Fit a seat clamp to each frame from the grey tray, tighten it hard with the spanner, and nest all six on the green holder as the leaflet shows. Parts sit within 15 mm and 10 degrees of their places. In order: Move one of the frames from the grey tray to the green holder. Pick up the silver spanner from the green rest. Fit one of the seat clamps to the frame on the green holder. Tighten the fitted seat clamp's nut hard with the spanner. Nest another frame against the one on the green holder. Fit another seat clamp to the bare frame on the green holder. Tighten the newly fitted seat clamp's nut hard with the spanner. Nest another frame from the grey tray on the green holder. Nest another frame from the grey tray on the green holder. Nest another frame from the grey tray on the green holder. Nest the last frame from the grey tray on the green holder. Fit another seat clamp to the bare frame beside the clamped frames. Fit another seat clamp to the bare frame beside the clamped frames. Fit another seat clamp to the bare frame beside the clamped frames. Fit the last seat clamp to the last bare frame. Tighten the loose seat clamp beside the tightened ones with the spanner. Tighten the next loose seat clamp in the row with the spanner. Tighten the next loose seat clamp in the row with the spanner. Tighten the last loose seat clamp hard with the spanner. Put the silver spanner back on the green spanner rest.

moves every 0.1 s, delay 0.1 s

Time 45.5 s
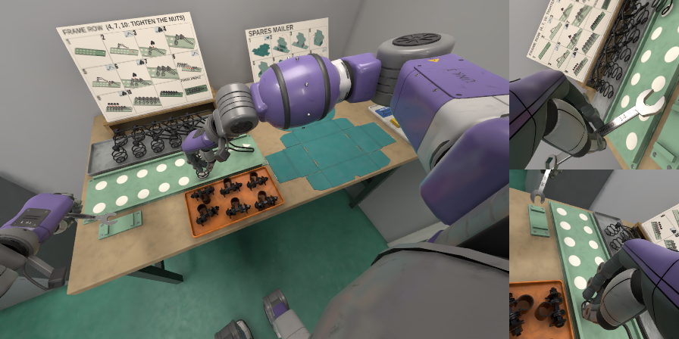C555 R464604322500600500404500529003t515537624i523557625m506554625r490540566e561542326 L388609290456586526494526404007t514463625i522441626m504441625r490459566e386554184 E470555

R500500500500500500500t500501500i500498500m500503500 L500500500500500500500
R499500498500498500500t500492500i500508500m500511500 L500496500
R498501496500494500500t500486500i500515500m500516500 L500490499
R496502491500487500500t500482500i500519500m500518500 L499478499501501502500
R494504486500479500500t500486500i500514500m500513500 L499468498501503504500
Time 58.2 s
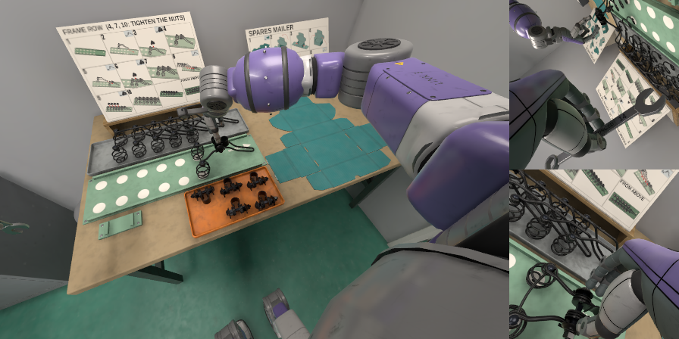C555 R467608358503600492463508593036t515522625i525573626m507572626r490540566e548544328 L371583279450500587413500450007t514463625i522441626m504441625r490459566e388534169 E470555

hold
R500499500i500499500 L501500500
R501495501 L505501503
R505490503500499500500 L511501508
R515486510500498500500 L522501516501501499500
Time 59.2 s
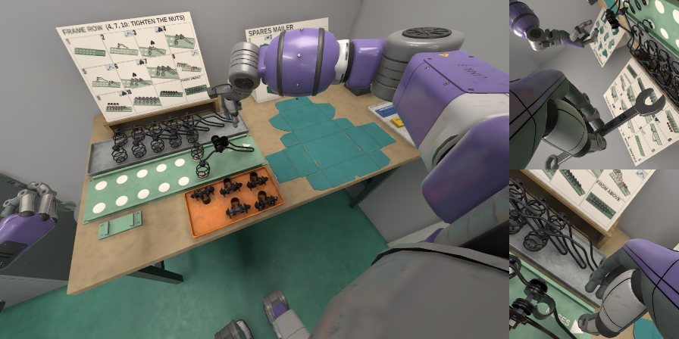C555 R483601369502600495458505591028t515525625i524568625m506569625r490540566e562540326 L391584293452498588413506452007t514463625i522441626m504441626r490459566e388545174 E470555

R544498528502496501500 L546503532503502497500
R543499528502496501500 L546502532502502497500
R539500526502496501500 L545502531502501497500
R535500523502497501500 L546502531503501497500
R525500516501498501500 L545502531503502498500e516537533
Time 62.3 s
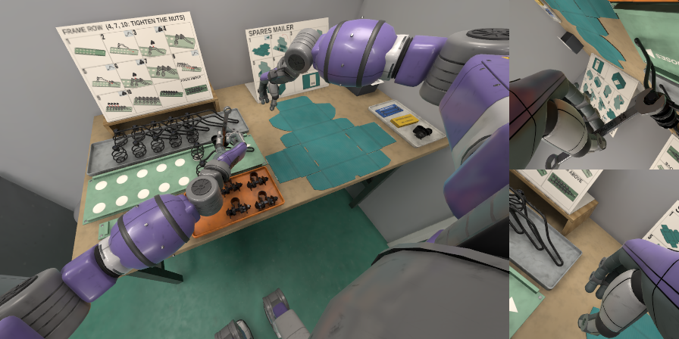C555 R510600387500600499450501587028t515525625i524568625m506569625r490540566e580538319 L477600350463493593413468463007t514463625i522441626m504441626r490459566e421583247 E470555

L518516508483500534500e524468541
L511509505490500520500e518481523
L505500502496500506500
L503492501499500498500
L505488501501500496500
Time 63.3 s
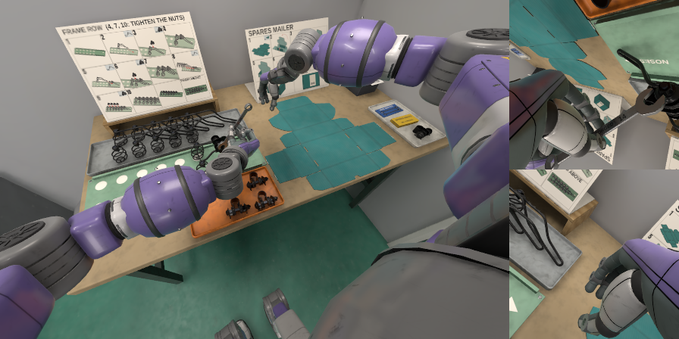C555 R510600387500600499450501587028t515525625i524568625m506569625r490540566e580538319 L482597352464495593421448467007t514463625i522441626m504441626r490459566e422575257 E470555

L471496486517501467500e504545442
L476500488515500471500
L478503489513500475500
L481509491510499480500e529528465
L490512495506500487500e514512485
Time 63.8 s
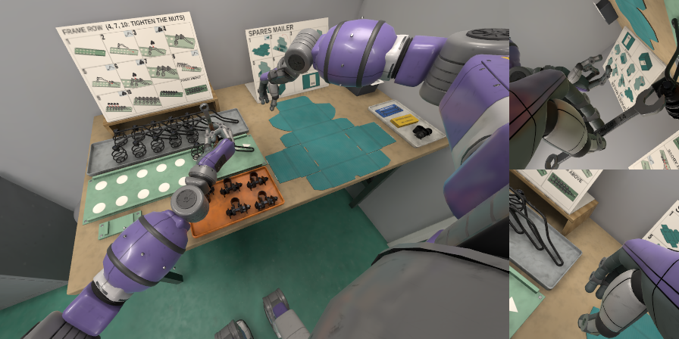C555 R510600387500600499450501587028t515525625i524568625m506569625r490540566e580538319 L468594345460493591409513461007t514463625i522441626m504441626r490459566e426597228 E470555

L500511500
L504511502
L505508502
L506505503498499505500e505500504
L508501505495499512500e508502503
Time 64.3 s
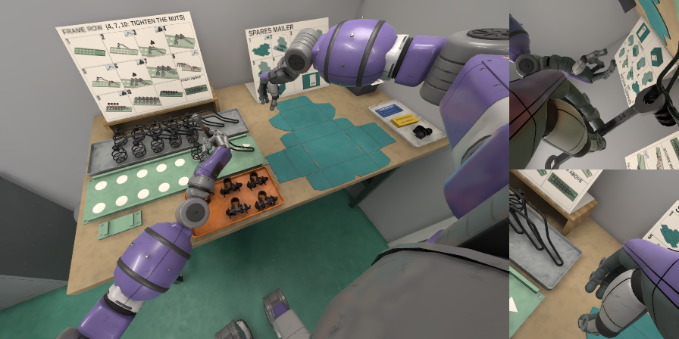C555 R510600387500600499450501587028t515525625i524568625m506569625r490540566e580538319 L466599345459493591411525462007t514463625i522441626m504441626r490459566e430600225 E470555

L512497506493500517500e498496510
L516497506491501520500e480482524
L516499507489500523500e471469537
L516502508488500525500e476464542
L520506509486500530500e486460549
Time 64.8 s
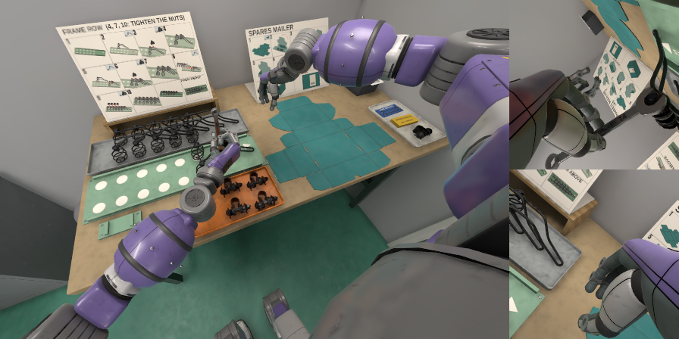C555 R510600387500600499450501587028t515525625i524568625m506569625r490540566e580538319 L473599348461492592409493460007t514463625i522441626m504441626r490459566e425593235 E470555

L524510511482500538500
L523514510481500539500
L519516508482500535500
L513511505488500523500
L506501503
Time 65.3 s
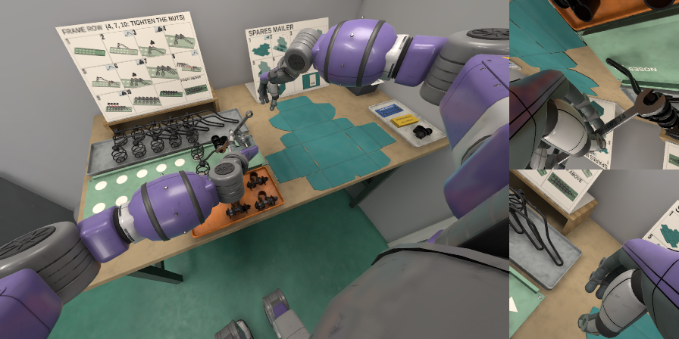C555 R510600387500600499450501587028t515525625i524568625m506569625r490540566e580538319 L483604352465495593430436470007t514463625i522441626m504441626r490459566e427574260 E470555

L503493502499500500500
L505489501501500497500
L501486499504500491500
L493482496508500482500e482504487
L480481491513500470500e471516469
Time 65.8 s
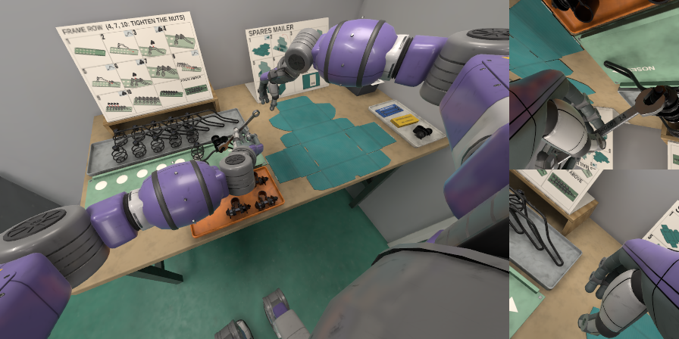C555 R511599387500600499450501587028t515525625i524568625m506569625r490540566e580538319 L486603354465496594437427474007t514463625i522441626m504440626r490459566e429572263 E470555

L469481487519500459500e471536447
L466488485519500459500
L471495486516500466500
L477499489514500473500
L479502490513500476500e531540452
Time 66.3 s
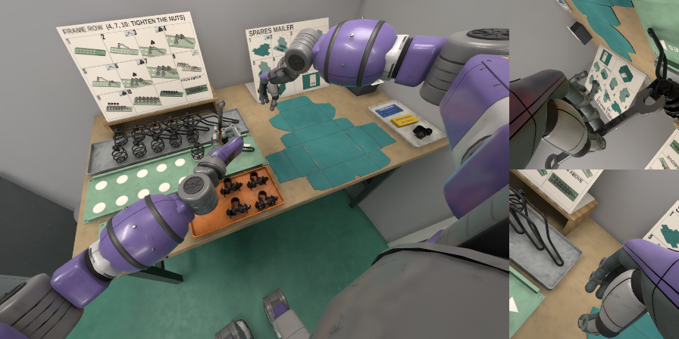C555 R511600387500600499450501587028t515525625i524568625m506569625r490540566e580538319 L474594348461494592409483461007t514463625i522441626m504441626r490459566e420588239 E470555

L481507491511500479500e533532461
L487511493507500484500e521518478
L497513498504500491500
L503510502
L505509503
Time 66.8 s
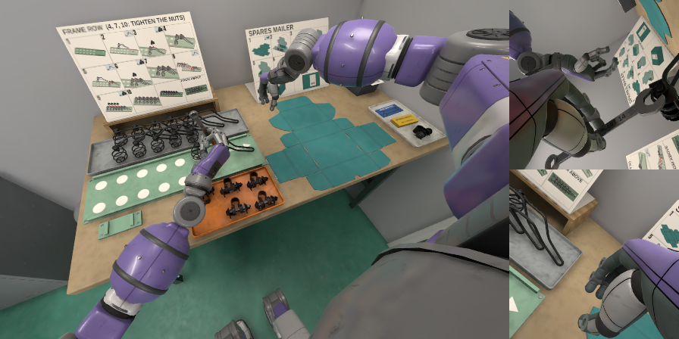C555 R511600387500600499450501587028t515525625i524568625m506569625r490540566e580538319 L465597344459493591411525462007t514463625i522441626m504441626r490459566e430600224 E470555

L505507503499500503500
L507503503496499509500e511504500
L509499504494499513500e510503501
L513496505493501517500e491491514
L516497507491501521500e472476531
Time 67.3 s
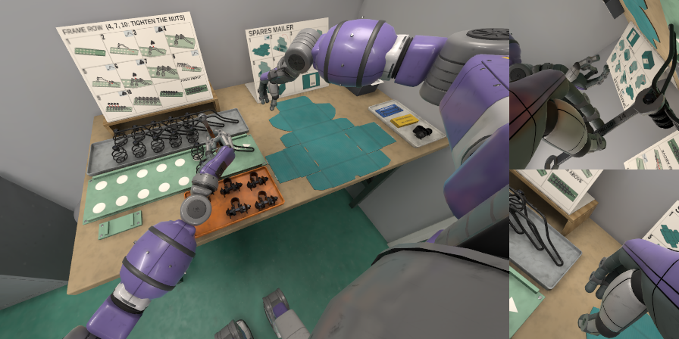C555 R510600387500600499450501587028t515525625i524568625m506569625r490540566e580538319 L468600346459493591410517460007t514463625i522441626m504441626r490459566e433601226 E470555

L515500508489500524500e469466540
L516503508487500525500e478463543
L521507510484500532500e489458552
L525512510482500538500e504455557
L522516510482500539500
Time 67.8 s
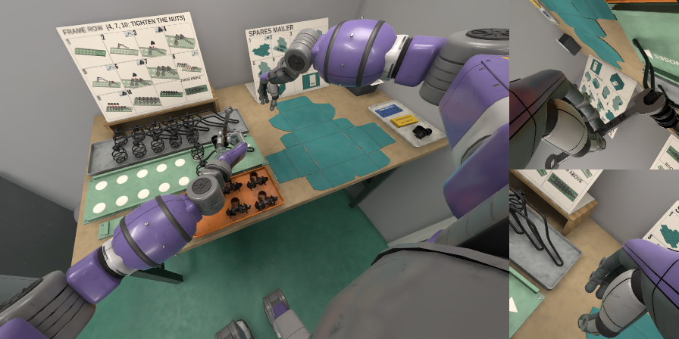C555 R510600387500600499450501587028t515525625i524568625m506569625r490540566e580538319 L476600350462493592412473462007t514463625i522441626m504441626r490459566e422585246 E470555

L517515508484500533500
L510508504490500518500
L505498502496500505500
L504491501
L505487501501500496500
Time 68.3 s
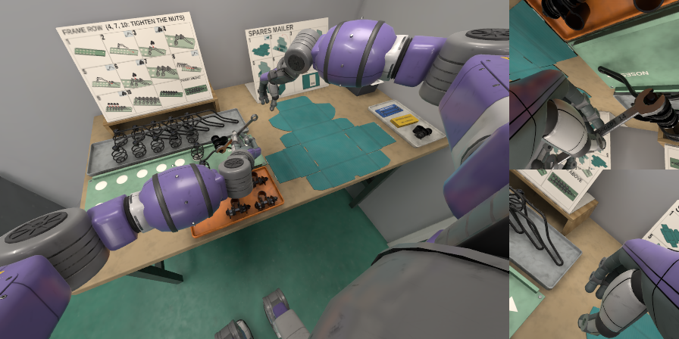C555 R510600387500600499450501587028t515525625i524568625m506569625r490540566e580538319 L485606353465496594439425475007t514463625i522441626m504440626r490459566e429572263 E470555

L499484499505500488500
L489482495510500479500
L476482489515500467500
L468483486519500458500
L468490486518500462500
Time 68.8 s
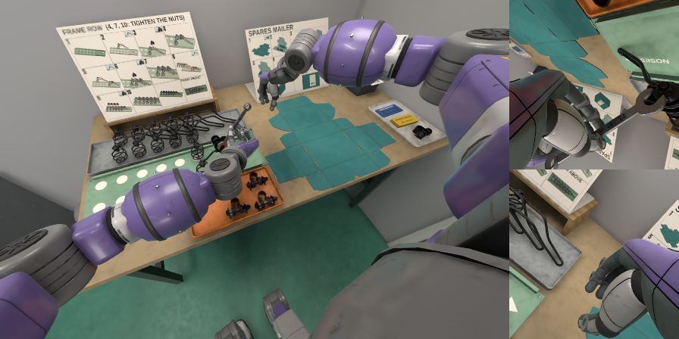C555 R510600387500600499450501587028t515525625i524568625m506569625r490540566e580538319 L482597352464495593420450466007t514463625i522441626m504440626r490459566e423577254 E470555

L474497487515500470500e507541447
L479500489513500475500e521538452
L480502491512500477500e531536456
L482506492510499480500e532528465
L487509493507500484500e521516479
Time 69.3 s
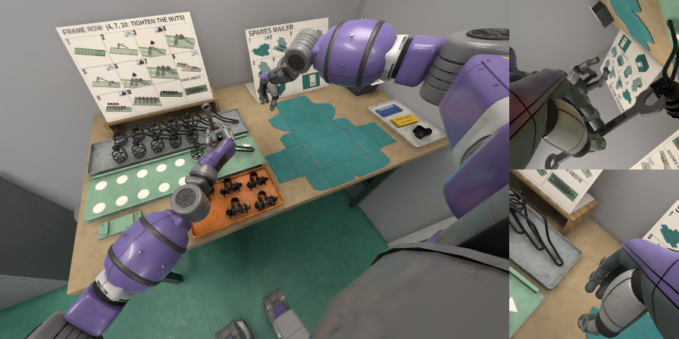C555 R510600387500600499450501587028t515525625i524568625m506569625r490540566e580538319 L469594346460493592408505461007t514463625i522441626m504440626r490459566e427597228 E470555

L494505496504500491500e508506491
L499501499502500497500e502501498
Le500500501
L500500500
hold
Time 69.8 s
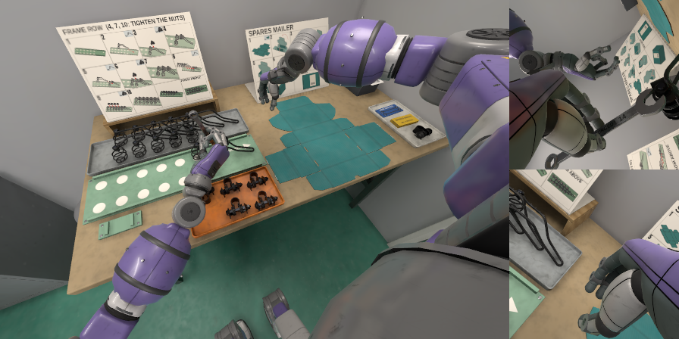C555 R510600387500600499450501587028t515525625i524568625m506569625r490540566e580538319 L465596344459493591411525462007t514463625i522441626m504440626r490459566e432601223 E470555

L500500501
L503504502501500501500
L506508503501501501500
L506509503501501501500
L504507503
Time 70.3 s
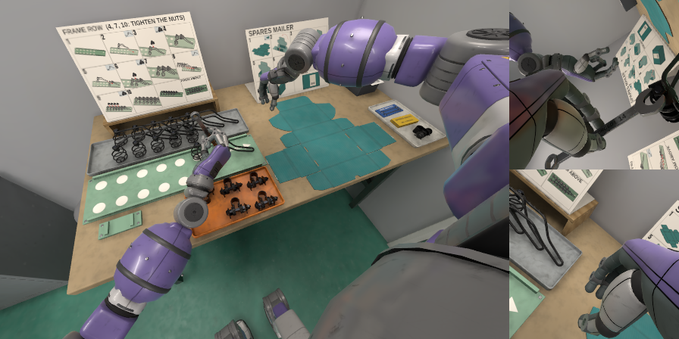C555 R510600387500600499450501587028t515525625i524568625m506569625r490540566e580538319 L465597344459492591411525462007t514463625i522441626m504440626r490459566e431600224 E470555

L503504502499500503500
L504501502497500505500
L505499502497500506500e521509493
L505499502497500507500e527511491
L503500502496499507500e524509493
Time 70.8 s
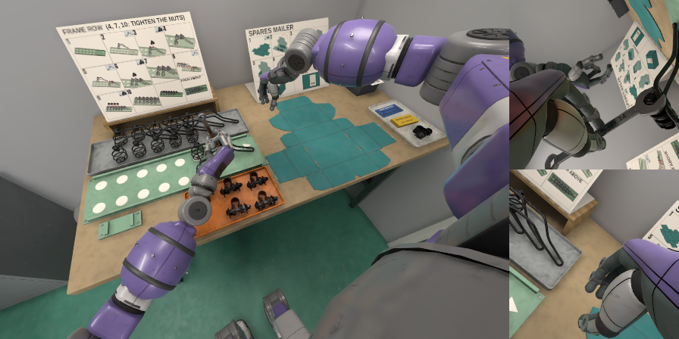C555 R511600387500600499450501587028t515525625i524568625m506569625r490540566e580538319 L468600346460491591409518462007t514463625i522441626m504440626r490459566e435602225 E470555

L504499502497500507500e515505497
L509495503497501510500e482491513
L511497505494500514500e456477528
L510502506491499517500e455469536
L511503505491500519500
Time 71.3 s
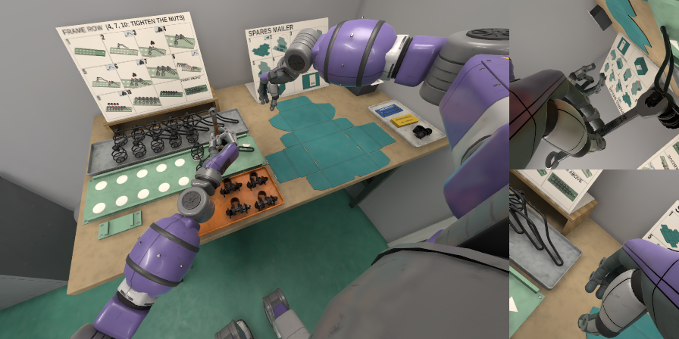C555 R510600387500600499450501587028t515525625i524568625m506569625r490540566e580538319 L472598348462491592408500462007t514463625i522441626m504440626r490459566e433600228 E470555

L514503506490500521500
L520507509485500530500
L523512511482500537500
L521516510481500538500
L516514507485500530500
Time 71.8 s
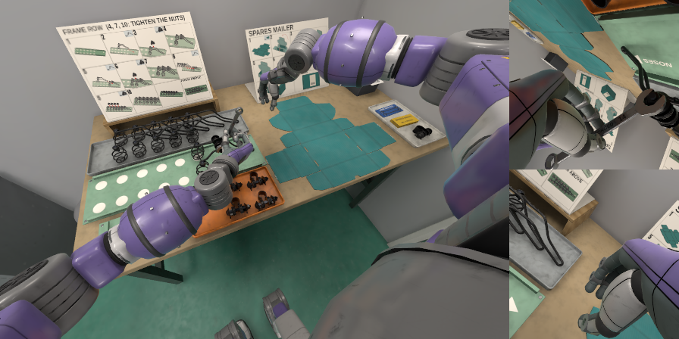C555 R511600387500600499450501587028t515525625i524568625m506569625r490540566e580538319 L480601351465493593417456465007t514463625i522441626m504440626r490459566e424581252 E470555

L509505504
L505497502
L504491501500500498500
L504486501502500495500
L497483498506500487500
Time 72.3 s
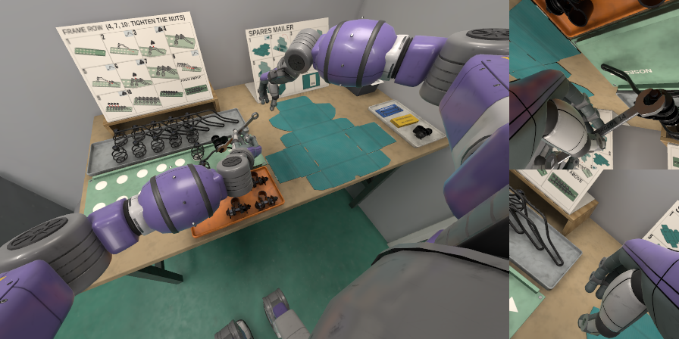C555 R511600387500600499450501587028t515525625i524568625m506569625r490540566e580538319 L486604354466496594437426475007t514463625i522441626m504440626r490459566e430574261 E470555

L487482494510500476500
L474482488516500464500
L468484485520500458500
L469492485518500464500
L476498488514501473500e516539449
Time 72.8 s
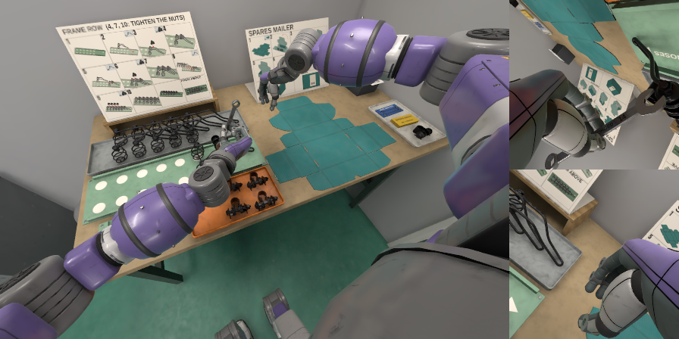C555 R510600387500600499450501587028t515525625i524568625m506569625r490540566e580538319 L479596351464494593414462465007t514463625i522441626m504440626r490459566e422586244 E470555

L481499491513501476500e535539452
L483499492512501478500e566543452
L485505493508500482500e592536459
L486512493506499486500e594521473
L493515496503499492500e567507488
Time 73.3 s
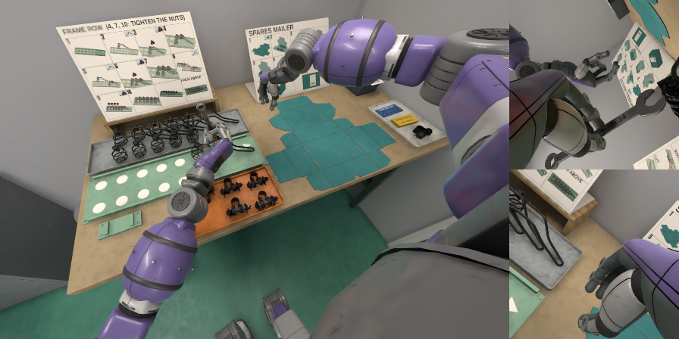C555 R511600387500600499450501587028t515525625i524568625m506569625r490540566e580538319 L467593346462491592409519464007t514463625i522441626m504440626r490459566e445606221 E470555

L500512500e536501498
L504509503e516499502
L505507503500499501500e506499502
L508502504497499507500e476499504
L513497506493500515500e435495512
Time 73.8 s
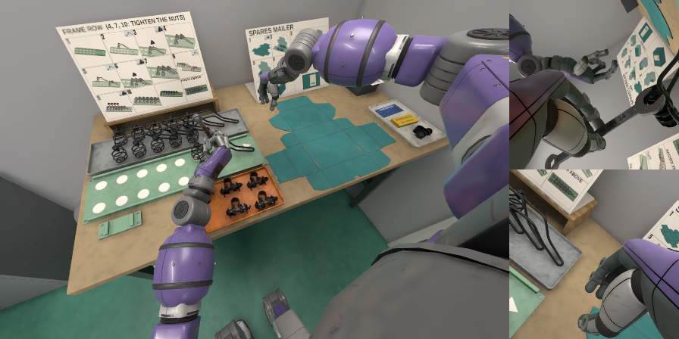C555 R511600387500600499450501587028t515525625i524568625m506569625r490540566e580538319 L466599345460491591411526464007t514463625i522441626m504440626r490459566e464607218 E470555

L514496507491500519500e410482527
L513500506490500521500e418471537
L513502506490500522500
L515503506489500523500
L520506508486500529500
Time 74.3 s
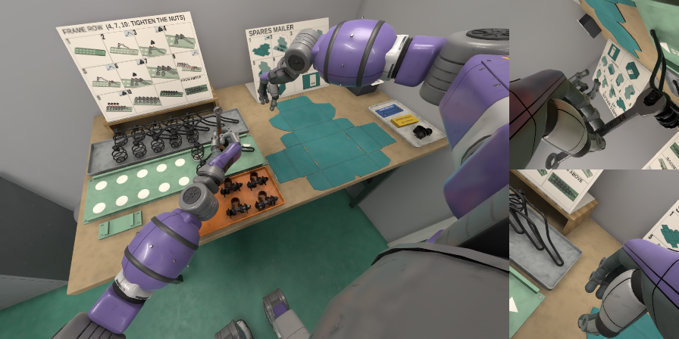C555 R511600387500600499450501587028t515525625i524568625m506569625r490540566e580538319 L473599348462491592408494461007t514463625i522441626m504440626r490459566e431597232 E470555

L523511511482500537500
L522515510481500538500
L518516508483500534500
L511509505489500520500
L506500502496500506500
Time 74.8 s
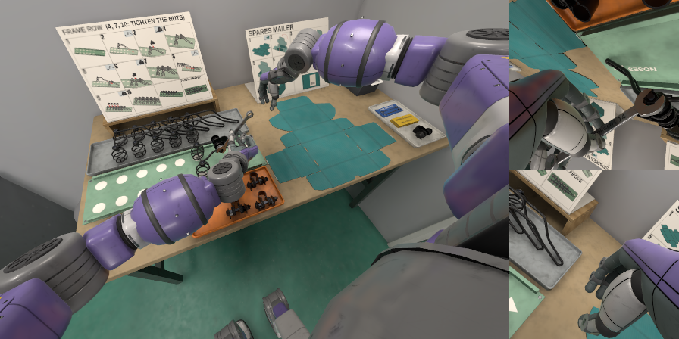C555 R510600387500600499450501587028t515525625i524568625m506569625r490540566e580538319 L484605353466495594434431472007t514463625i522441626m504440626r490459566e428578257 E470555

L505492501
L505488501501500497500
L500484500505500490500
L491482496509500480500
L477481490515500467500
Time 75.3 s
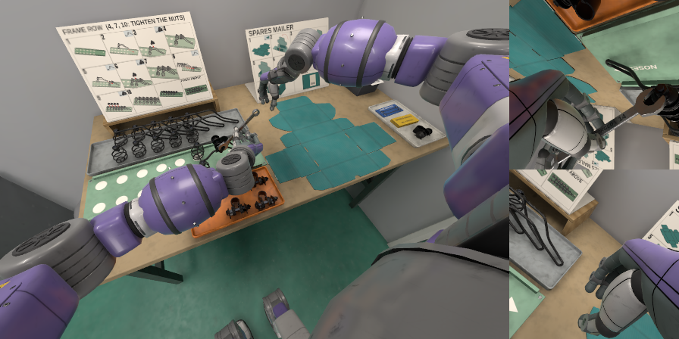C555 R510600387500600499450501587028t515525625i524568625m506569625r490540566e580538319 L486601354466496594434430473007t514463625i522441626m504440626r490459566e429576259 E470555

L467481485520500457500
L467489484519501460500
L472496486516501467500
L477500488515500472500
L480503490513500475500
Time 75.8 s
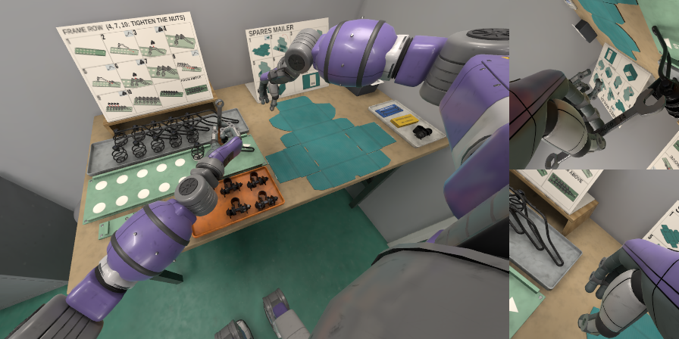C555 R511600387500600499450501587028t515525625i524568625m506569625r490540566e580538319 L472593348462493592408493462007t514463625i522441626m504440626r490459566e426595233 E470555

L483510492509500481500
L489513495505499488500
L498514498503499494500
L503510502
L504509502500499500500e511499502
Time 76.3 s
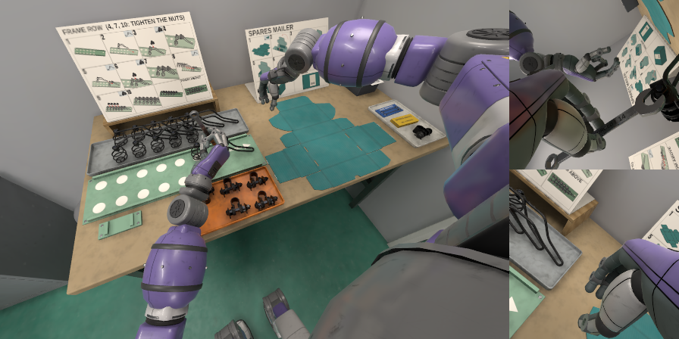C555 R510600387500600499450501587028t515525625i524568625m506569625r490540566e580538319 L465597344460491591411526464007t514463625i522441626m504440626r490459566e458607218 E470555

L506504504498499505500e488499504
L510499505494500512500
L514496507492500519500
L516497507490500523500e422475534
L515500507489500523500e433466542
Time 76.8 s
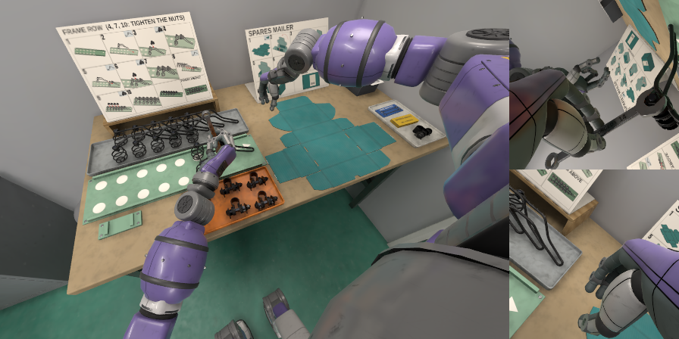C555 R510600387500600499450501587028t515525625i524568625m506569625r490540566e580538319 L470599347461491592408510462007t514463625i522441626m504440626r490459566e446605222 E470555

L512504505489500520500e456467539
L510504504492500516500
L506504503495500510500
L503502502497501506500
hold
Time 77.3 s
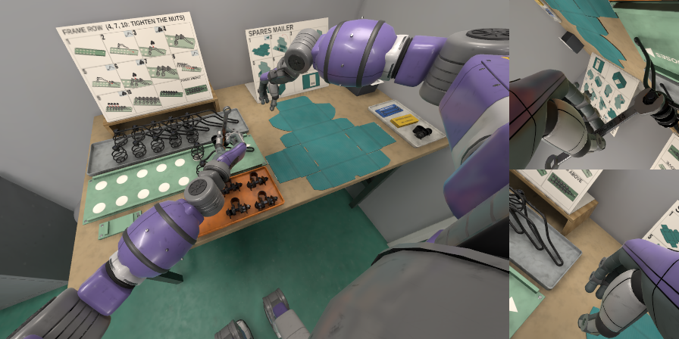C555 R510600387500600499450501587028t515525625i524568625m506569625r490540566e580538319 L476600350463492592411474462007t513463625i521441626m504441626r490459566e426592238 E470555

L501500500500500498500
L499497499501500495500
L498493498502500494500
L498488498502500496500
L499488498502500498500
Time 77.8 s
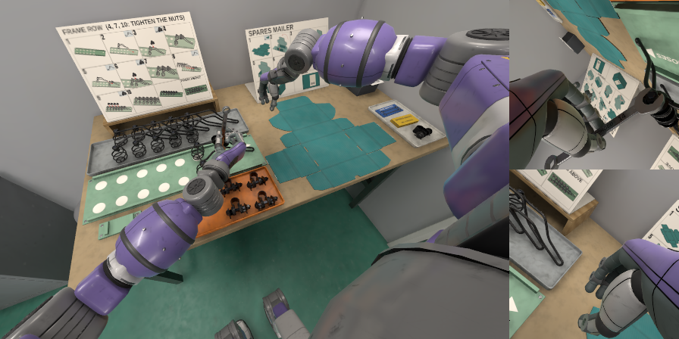C555 R510600387500600499450501587028t515525625i524568625m506569625r490540566e580538319 L475599349463493593410477462007t514463625i521441626m504441626r490459566e426592237 E470555

L499491499
hold
hold
L500499500
L500499500
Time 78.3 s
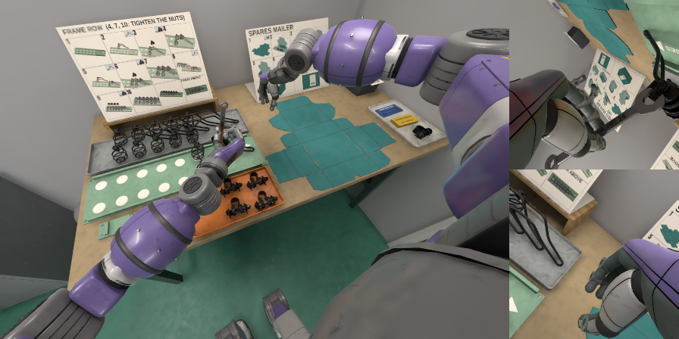C555 R510600387500600499450501587028t515525625i524568625m506569625r490540566e580538319 L475595349463492593410479462007t514463625i521441626m504441626r490459566e425592237 E470555

hold
L500497500
L500491500
L496481498
L490470494500500499500
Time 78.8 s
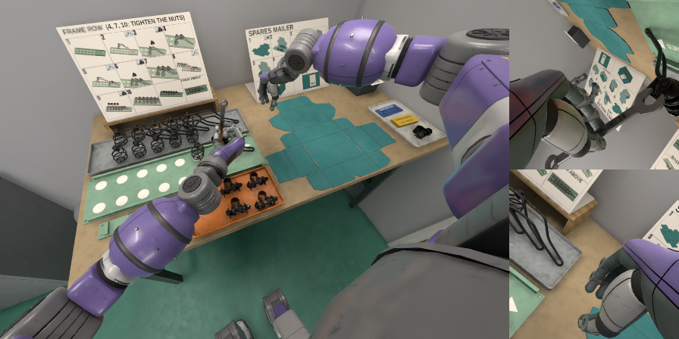C555 R510600387500600499450501587028t515525625i524568625m506569625r490540566e580538319 L475594349463492592410479462007t514463625i521441626m504441626r490459566e424591238 E470555

L480467487500500498500
L467475478500499498500
L457487472500498497500e464487468
L454495469501498497500
L452499468501498497500
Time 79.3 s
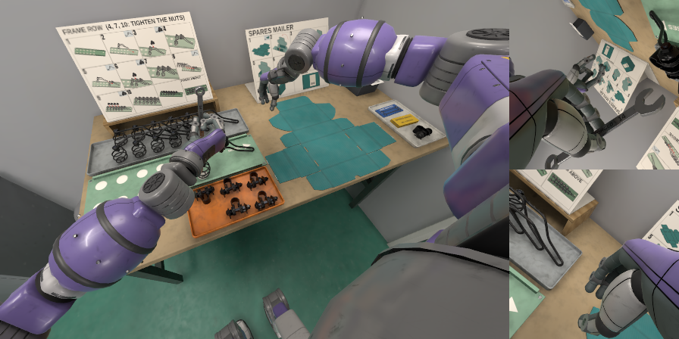C555 R510600387500600499450501587028t515525625i524568625m506569625r490540566e580538319 L462581340462494592410482461007t514463625i521441626m504441626r490459566e409584232 E470555

L453502469500498497500
L453501469500498497500
L453501469501498497500
L452502468501498498500
L452502468501498498500
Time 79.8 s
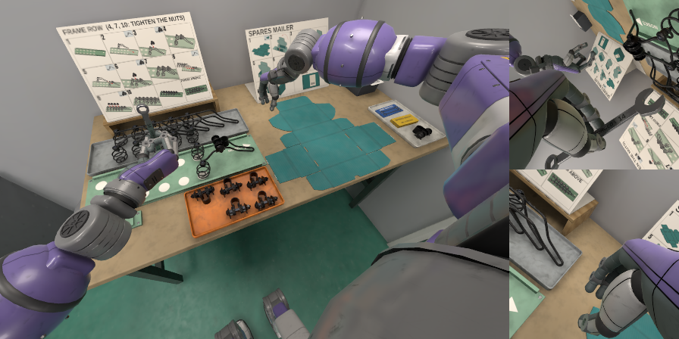C555 R510600387500600499450501587028t515525625i524568625m506569625r490540566e580538319 L440581325459496591410487458007t514463625i522441626m504441626r490459566e397578207 E470555

L454501469501498497500
L454501469500498497500
L452502468500498497500
L452502469501498497500
L452502469501498497500
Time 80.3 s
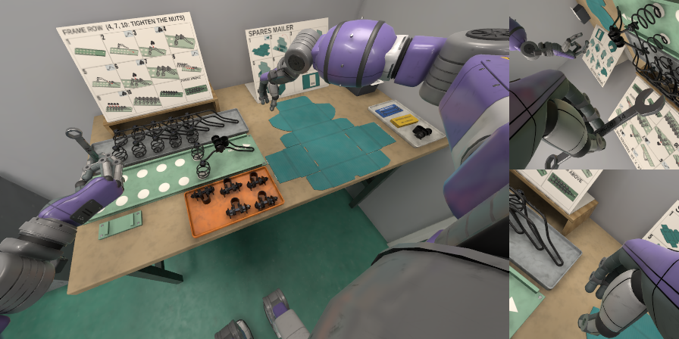C555 R510600387500600499450501587028t515525625i524568625m506569625r490540566e580538319 L412582307456497590411492456007t514463625i522441626m504441626r490459566e396572181 E470555

L451501469501497498500
L451501468501497498500
L452502469501497497500
L454502470500497497500
L456502472500497497500
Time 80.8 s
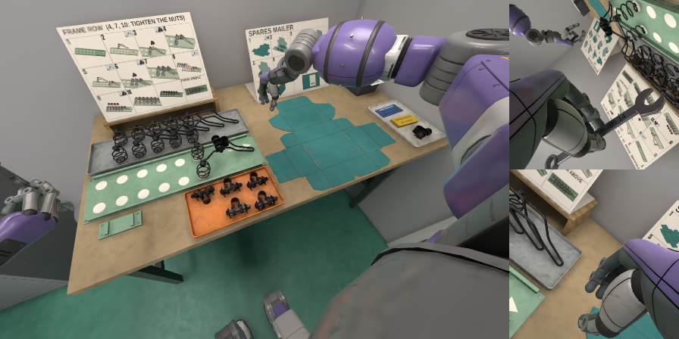C555 R510600387500600499450501587028t515525625i524568625m506569625r490540566e580538319 L387583290453499588412497453007t514463625i522441626m504441626r490459566e404571165 E470555

L464501477501498498500
L474501485501498498500
L485501491
L494500497
hold
